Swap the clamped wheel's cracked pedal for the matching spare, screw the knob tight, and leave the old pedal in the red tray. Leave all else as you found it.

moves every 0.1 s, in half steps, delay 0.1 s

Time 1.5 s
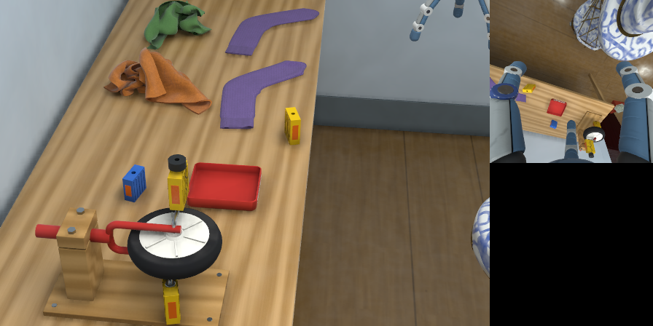C536 R599675596500600499472499404142t500418647i571541647m429541647e669621555

hold
B502502500
B508507500
B517514500
B526521500
B533528500
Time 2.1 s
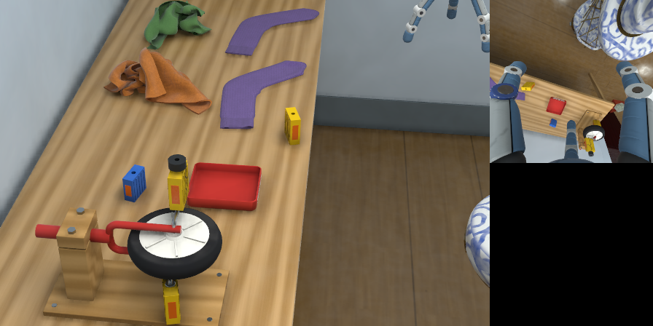C536 R594675594500600499472499404142t500418647i571541647m429541647e665621553

B539533500
B544536500
B547539500
B549540500
B548540500
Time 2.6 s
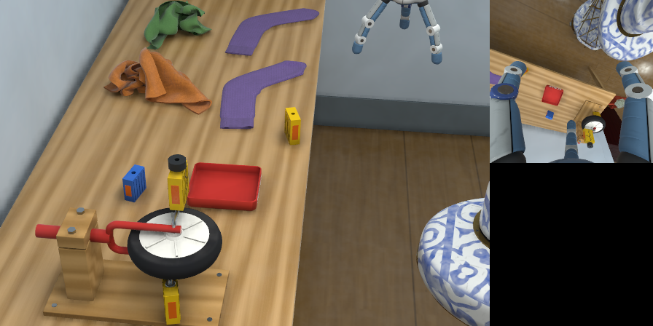C536 R567675582500600499472499404142t500418647i571541647m429541647e640621542

B546538501
B543536501
B538532500
B531526500
B524520500
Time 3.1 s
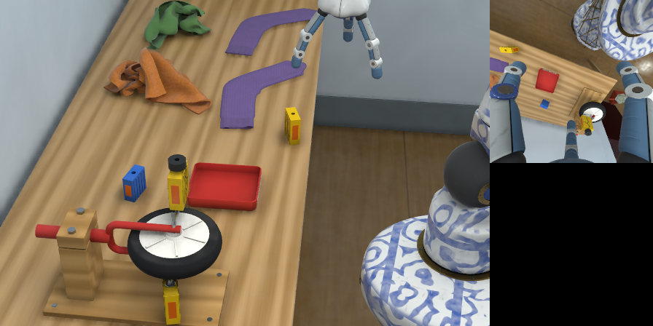C536 R540675570500600499472499404142t500418647i571541647m429541647e612621530

B516513500
B507506500
hold
hold
hold
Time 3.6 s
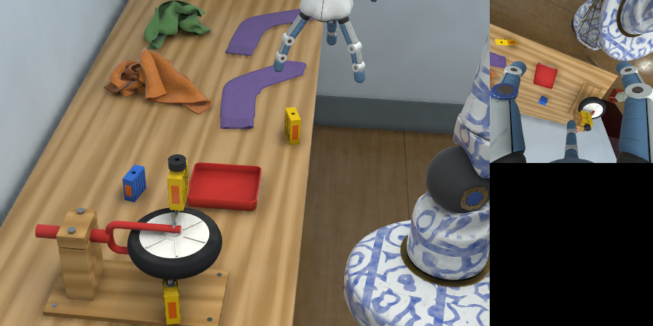C536 R534675568500600499472499404142t500418647i571541647m429541647e603621527

hold
hold
R482502492500508500500t500502500i498499500m502499500
R462504481500518500500t500508500i493496500m507496500
R438508468500532500500t500512500i490494500m510494500
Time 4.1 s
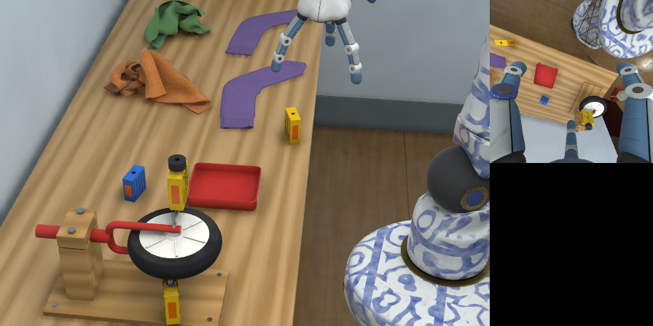C536 R532675567500600499469499405142t500419647i570540647m430540647e603621526

R421510461500546500500t500511500i491495500m509495500
R410512456500556500500t500509500i491495500m509495500
R408514455500564500500t500506500i491495500m509495500
R408514455501570503500t500505500i491495500m509495500
R406516454501572503500t500505500i491495500m509495500
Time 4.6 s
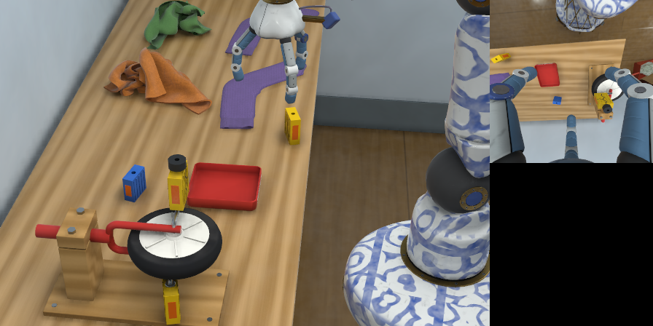C536 R510678556501600500429500430112t500435647i555532647m445532647e586619522

R407516452501574503500t500506500i491495500m509495500
R407518452499574502500t500507500i491494500m509495500
R408520455499570502500t500508500i491494500m510494500
R408524455499566502500t500508500i490494500m510494500
R412528457501560503500t500508500i490494500m510494500
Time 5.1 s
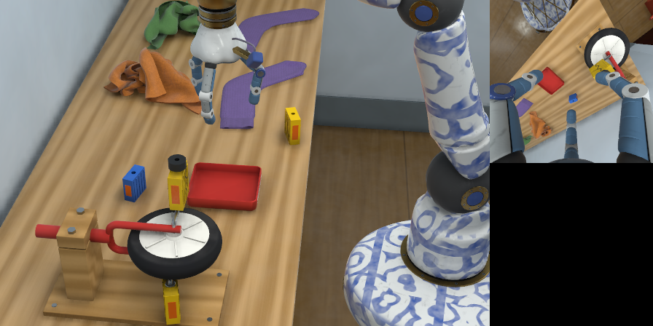C536 R486683544501600500401501487086t500444647i542524647m458524647e564622517

R419530460501552503500t500508500i490495500m509495500
R438526468501538503500t500509500i495497500m505497500
R457520479499524502500t500511500i496498500m504498500e462520481
R479510488t500505499i498499499m502499499
Rt500511498i484491495m516491495
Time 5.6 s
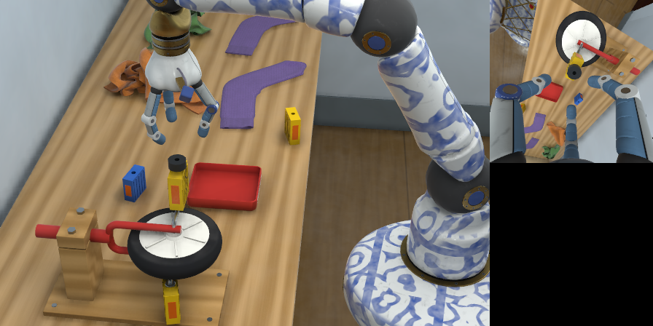C536 R470690536501600500403501523062t500458647i532519647m468519647e548629512

R500500500499500502500t500503500i499500500m501499500
Rt500505499i495497499m505497499
R502500501500506500500t500500501i502501502m498501502
R500506500502536501500t500504501
R501514498502568501500
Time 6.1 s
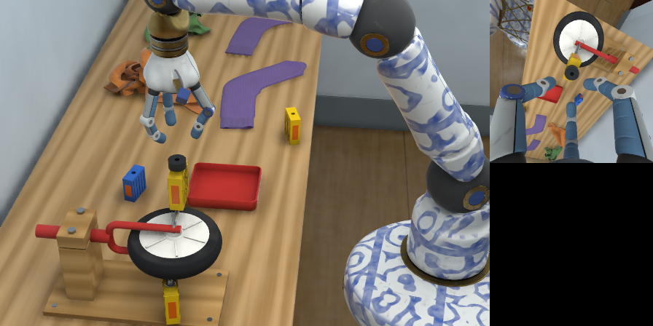C536 R470690536500600500404500528048t500464646i526515646m474515646e547630511

R500516496499584502500t500505500
R501514494499588502500t500503499i496498499m504498499
R502512495500590500500t500503500i499500500m501500500
R501512494500588500500i501500500m499500500
R502512496499590502500t500501500i502501500m498501500e494508478
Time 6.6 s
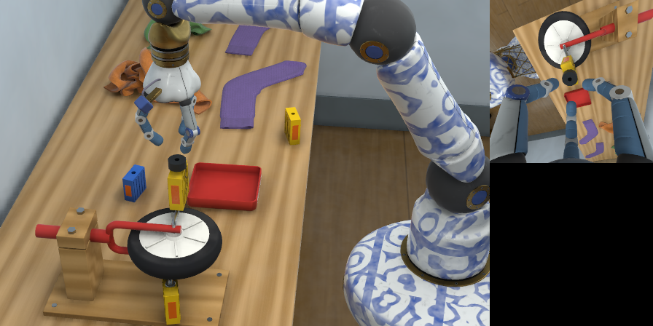C536 R470694534500600500450500587042t500470647i524514646m476514646e547630508

R502512496499590502500e495508476
R500510496500588500500
R500510496500588500500
R502512496502588501500
R502512496502590501500
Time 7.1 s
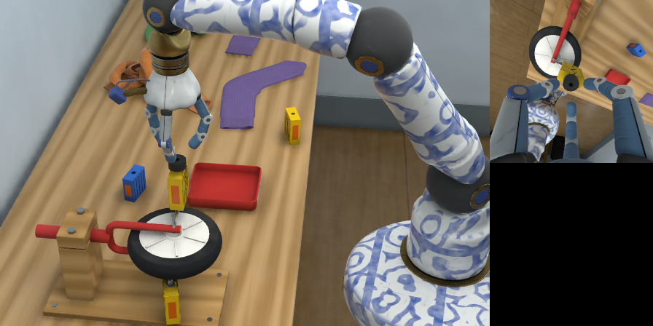C536 R470697533500600500528500596044t500470646i526515646m474515646e545632503

R501512498500590500500
R501512498500590500500
R501512498500590500500
R501512498500588500500e488516473
R500514500500588500500e487518470
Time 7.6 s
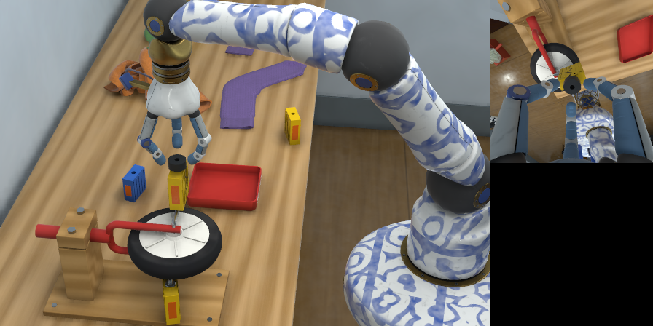C536 R470700533500600500589500545044t500470646i526515646m474515646e543635497

R500514500502590501500e486520472
R500516500502588501500e487520475
R500516500500580500500e486520476
R500512500500552500500
hold
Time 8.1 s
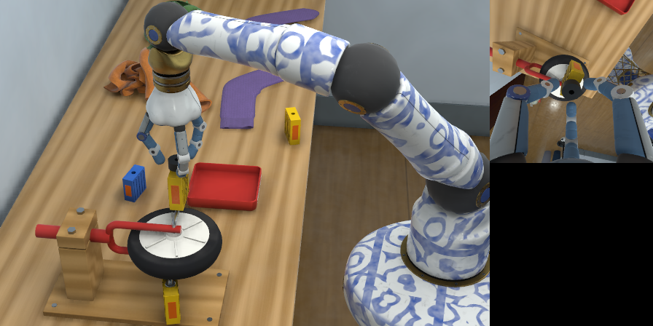C536 R470704533500600500596500471044t500470646i526515646m474515646e539640491

hold
hold
Rt500505500i496498500m504498500
R501500503
hold
R501500503500498500500t500505500i496498500m504498500
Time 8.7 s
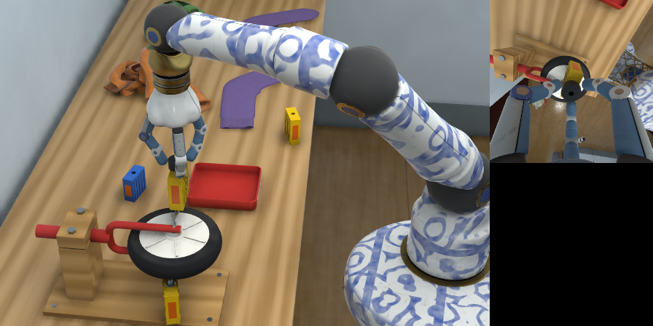C536 R470705533500600500595500468037t500474646i523514646m477514646e539640490

Rt500505500i496498500m504498500
R500500500t500505500i496498500m504498500
R500500500500498500500t500499500i496498500m504498500
Ri496498500m504498500
R500500500500498500500t500502499i500499500m500499500
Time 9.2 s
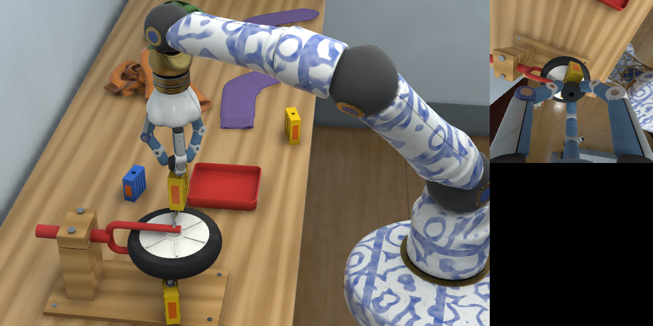C536 R470705533500600500595500470029t500477647i519512647m481511647e539640490

R500500500500498500500t500514495i486492493m514492493
R500500500500494500500t500526488i473484482m527484482
R500500500500490500500t500532481i464479471m536479471
R501500498500486500500
R501500498500482500500m536481472
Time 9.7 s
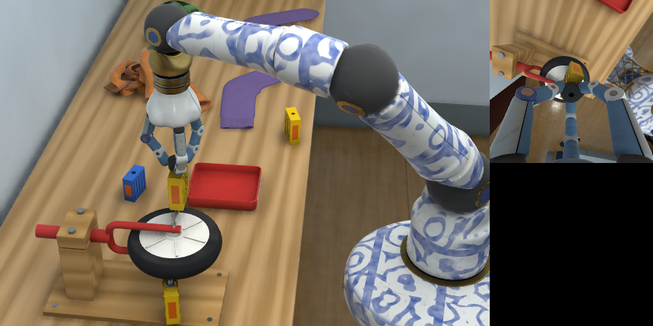C536 R470705533500600500597500475024t500480646i516512646m482509646e539640490

R501498498500478500500i467478473
R501498498500472500500i468477473m537483472
R501498498500464500500
R502498496500456500500i470475473m538485472
R503498499500442500500
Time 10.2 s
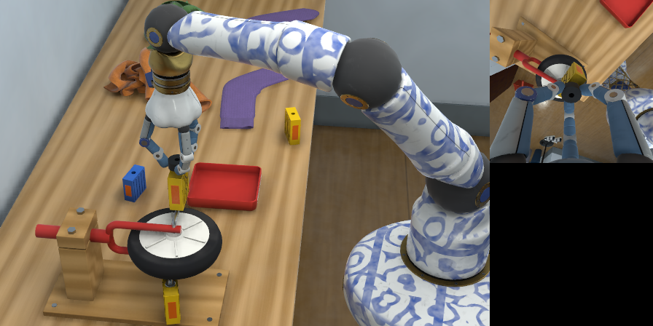C536 R470705533500600500600500499024t500480646i514515645m481506645e540639492

R502498501498428499500i472471473m539489473
R502498501499410497500i473468473m539492473
R502498501501396498500i476466473m540495473
R502496501500390500500i476465472m540496473
R501496503500390500500i476465473m540496474e512488523
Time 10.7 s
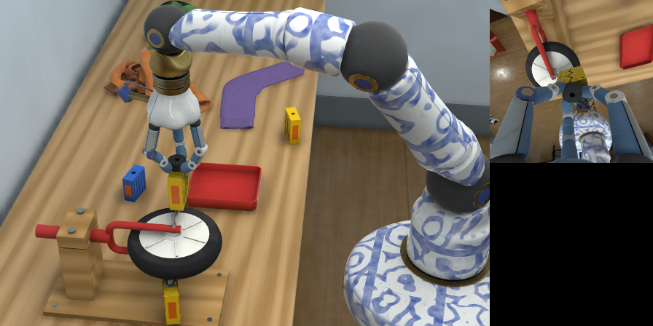C536 R470705533500600500574499568024t500481645i513517645m482504645e543635497

R498498504500390500500
R497498503500390500500
R495498502498390499500
R493498501498390499500m534490476
R491498500500390500500i466471471m532489476
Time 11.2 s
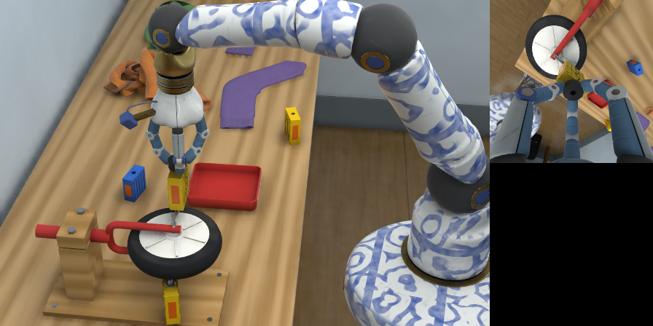C536 R471705533500600500484500599024t500481645i521512646m488510644e546631504

R490498498500390500500
R491498496501392498500
R492498494499392497500e499498513
R494498493499390497500e500498511
R495498491500390500500i465473471m532490477e501498512
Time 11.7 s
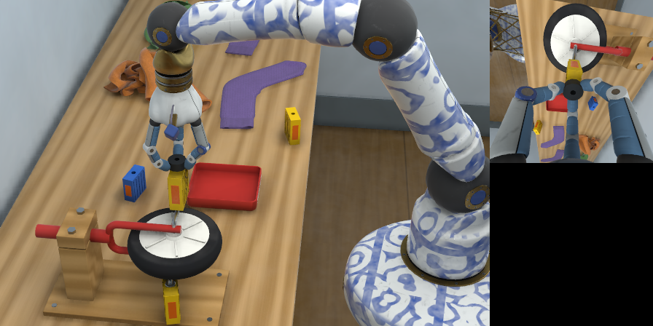C536 R470705534500600500409500542024t500481645i522511646m488510644e547630509

R498498490500390500500
R498498490501390498500
R500498491501390498500
R502498490501390498500
R504498491501390498500
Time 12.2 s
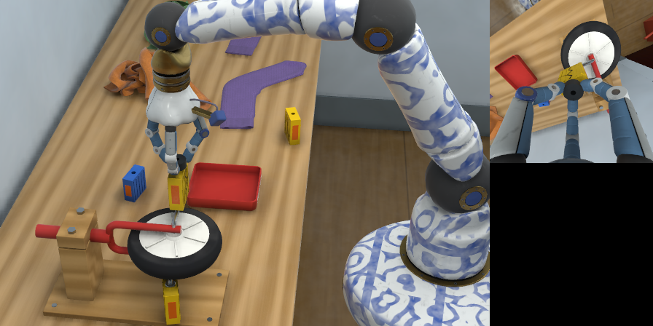C536 R469705534499600500415499447024t500481645i521512646m487510645e548629513

R506498492501392498500
R508498492501390498500t500528483i464473471m531489478
R507498494501392498500
R509498495501390498500
R510498498501392498500
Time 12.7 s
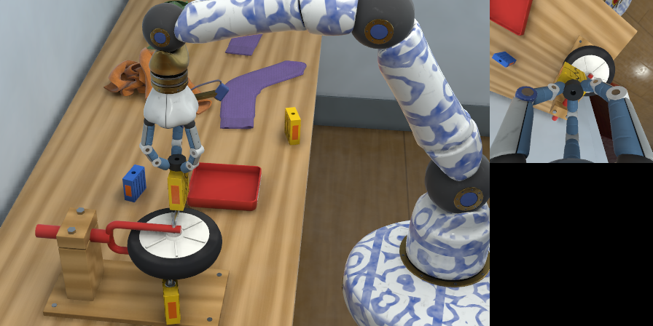C536 R469705533500600500497500400024t500481645i521512646m487510645e548629517

R509498500501392498500e507496505
R510498502501390498500t501528483m531491479
R509498504500392500500
R508498506500398500500
R507498505500420500500
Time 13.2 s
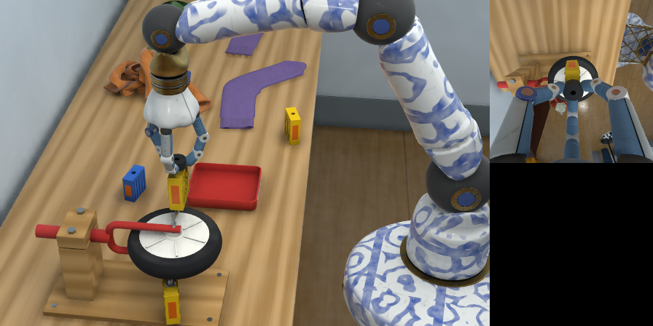C536 R469705532500600500582500442024t500481645i521512646m487510645e549629520

R506498507500446500500
R505500509500460500500e506500536
R505502509501464498500t501528483i464473470m530491480e507504569
R502502510500464500500e506512590
R501500512499468502500e507514584
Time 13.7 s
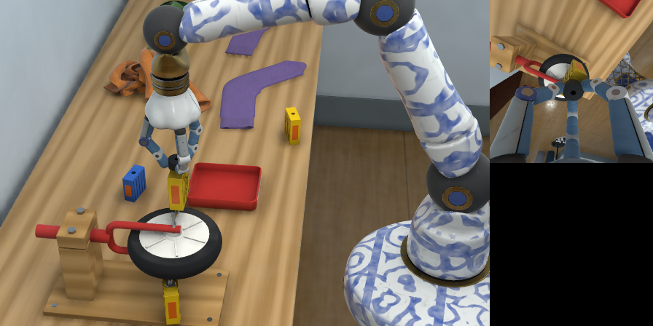C536 R470705532501600501599499486024t500481645i521512646m487510645e550629527

R501498512499482502500e505510553
hold
hold
R500498509498506499500t501525486i465477474m525489483
R502498510498512499500t501512495i483487492m513496494
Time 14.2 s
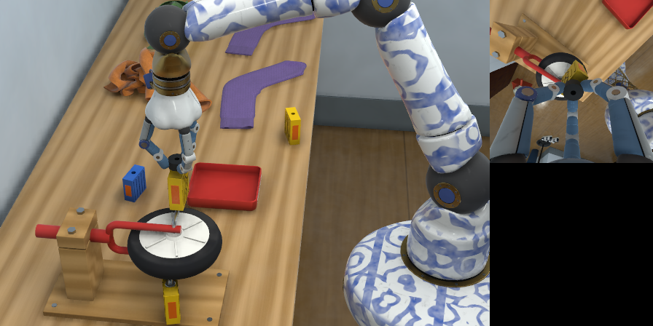C536 R470704532500600500600500498024t500481645i521512646m487510645e551631538

R502498510500520500500t500499500i500500501m500500501
R503498508500528500500i501500500m500501500
R503498508499546502500t500499499i502500500m500502499
R502500505499564502500t500500499i503501499m500502498
R501500503500586500500t500498499i504502500m500502499
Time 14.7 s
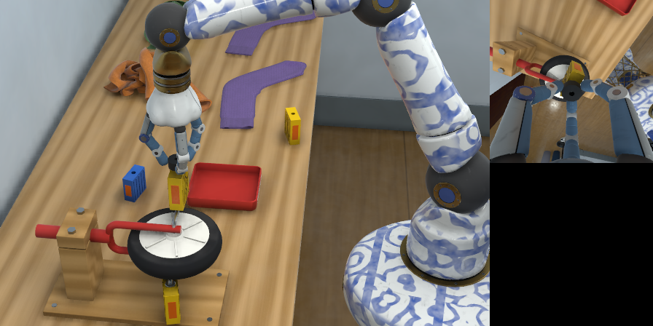C536 R470704533500600500596500472030t500477646i522513647m482511646e551630538

R501500503500606500500t500496500m495503499
R501500503500614500500t500495500i501500500m492502500
R500500500499614502500t500496501m492501500
R500500500500614500500t500498501m496500501
R500500500500614500500m499500501
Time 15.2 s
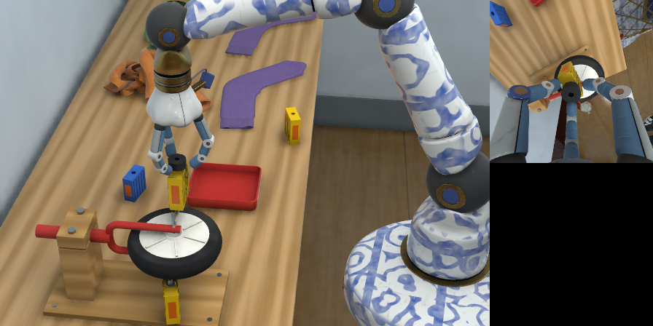C536 R470704533500600500532500405041t500472646i525514646m475515646e551629533

R500500500500614500500
R500500500499614502500
R500498500499612502500
R500498500500614500500
R500500500500614500500
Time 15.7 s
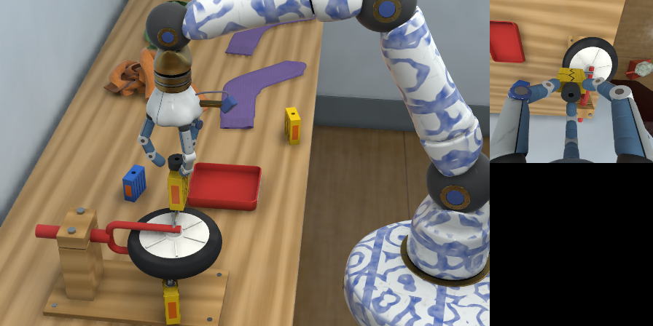C536 R470704533500600500436500423041t500472647i524514646m475514647e551628529

R500500500500614500500
R500500500501614503500
R500500500501614503500
R500500500499614502500
R500500500500612500500
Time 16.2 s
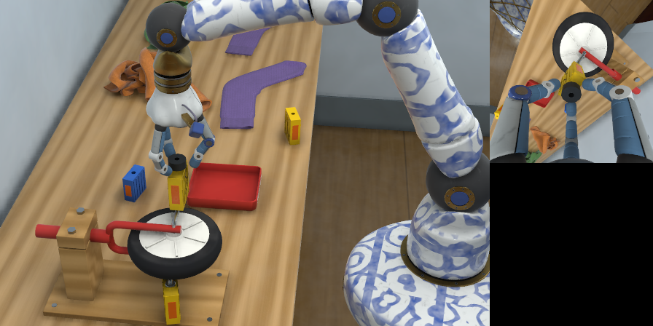C536 R470704533500600500401500516041t500472647i524514646m475514647e550628525

R500500500500614500500
R500500500499614502500
R500498500499614502500
R500500500499614502500
R500500500500614500500
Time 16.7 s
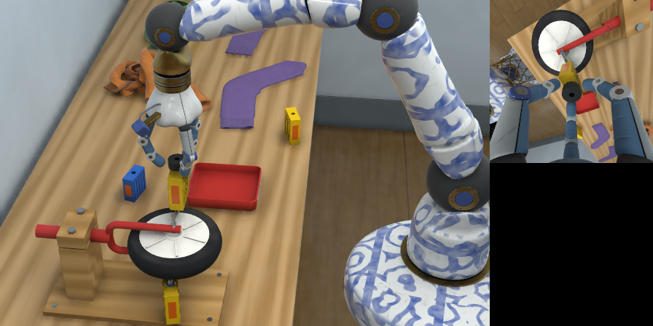C536 R470704533500600500463500593041t500472647i524514646m475514647e550628522

R500500500500614500500
R500500500501614503500
R500500500501614503500
R502498501500614500500
R500500500500614500500
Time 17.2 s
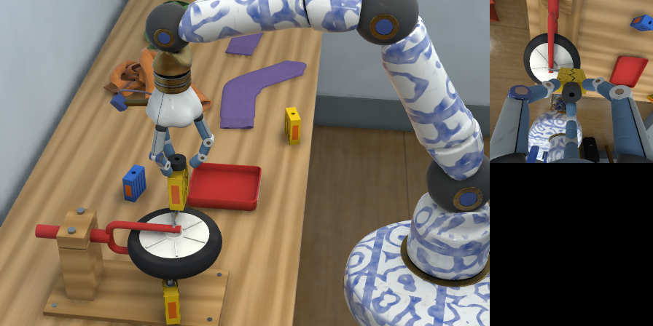C536 R470704533500600500560500580041t500472647i524514646m475514647e549628519

R498500499499614502500
R500500500499610502500
R500500500500586500500
R500500500500558500500
R500500500500544500500e496502485
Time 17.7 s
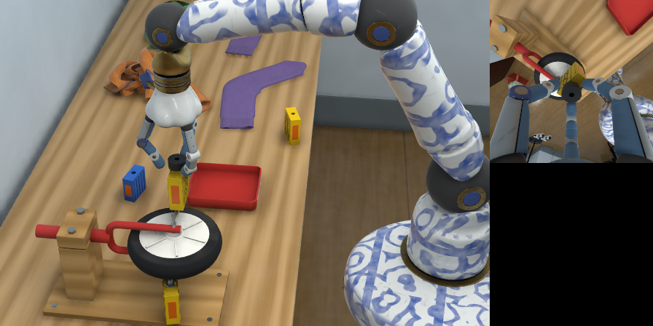C536 R470704533500600500600500502041t500472647i524514646m475514647e548629516

R502502501501540498500e488510453
R501502498501540498500e478522422
R499498497502530501500e480524426
R500494500501516503500
hold
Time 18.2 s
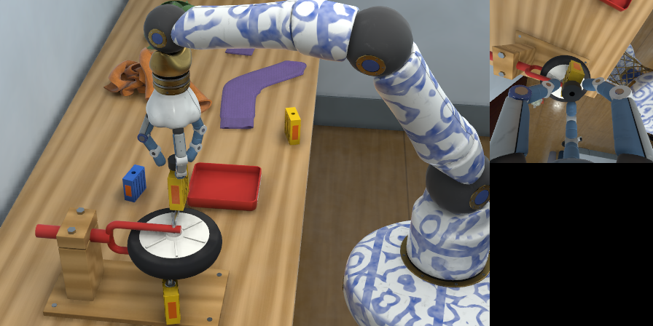C536 R470705533500600500596500470041t500472647i524514646m475514647e545632503

hold
hold
R499500502501498498500t500505500i496498500m504497500
R501498503500496500500
R501498503500496500500t500505500i496498500m504497500
R501498503500496500500t500505500i496498500m504498500
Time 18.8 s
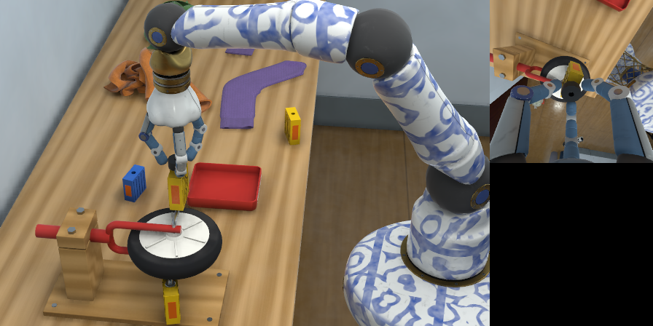C536 R470704533500600500596500471035t500475647i522513646m478513647e545632502

R499500502500496500500t500503500i496498500m504498500
R500500500500492500500t500500499i496498500m504498500
R502498501500484500500t500502500i500499500m501500500
R502500501500474500500t500507498i495497498m506497498
R500500500500456500500t500511496i491494495m511495495
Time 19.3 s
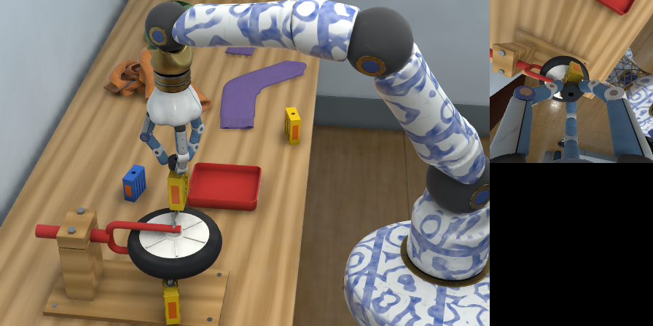C536 R470704533500600500598500478029t500477647i519511647m480511647e545632503

R500500500500436500500t500513494i487492493m515492492
R502500501501412498500
R502498501501396498500
R502498501500390500500i488492494
R502498501498386499500
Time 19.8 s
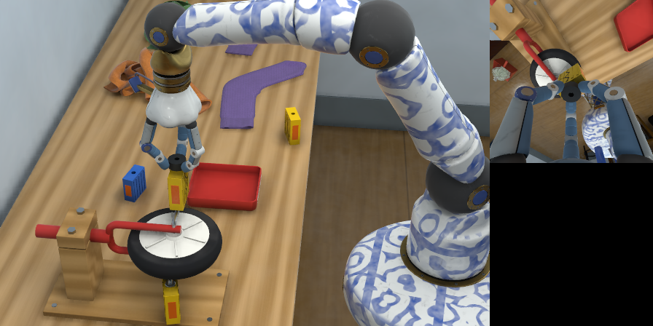C536 R470704533500600500591500541026t500479646i518511646m482510646e546631507

R502498501500386500500
R502498501501386498500
R502498501501386498500
R502498501499386497500
R502498501498388499500
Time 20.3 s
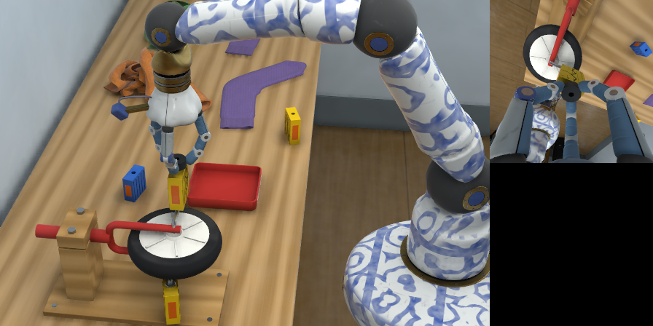C536 R470704533500600500512500599026t500479646i518510646m482510646e548629512

R502498501500388500500
R502498501500386500500
R502498501501386498500
R502498501501388498500e499500506
R502498501501388498500
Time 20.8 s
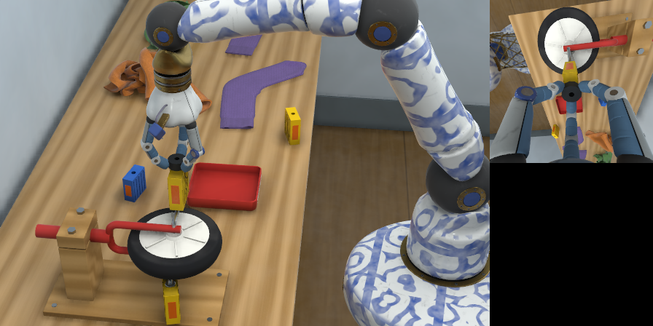C536 R470704533500600500422500562026t500479646i518511646m482511646e549628516

R502498501501388498500
R502498501501386498500
R502498501500386500500
R500498500500386500500
R500498500501386498500
